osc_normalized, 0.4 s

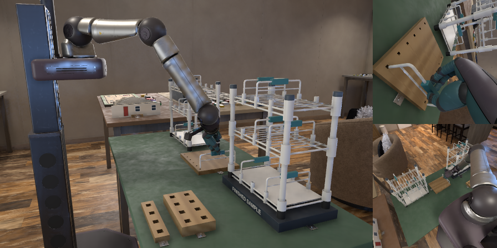R 569 -235 88, 50 0 -87, 0 100 0, 8, tips 15 35 124, 23 58 126, 6 59 125, -10 40 59, -21 41 53. Base. Camera 83 -1282 481, 31 92 -23, 95 -32 -1

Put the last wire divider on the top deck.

[0.001, -0.003, 0.033, 0.000, 0.000, 0.000, 1.00, 0.000, 0.000, 0.000, 0.000, 0.000, 0.000, 0.000, 0.000, 0.000, 0.003, 0.006, -0.002, -0.002, 0.006, -0.011, 0.000, 0.000, 0.000]
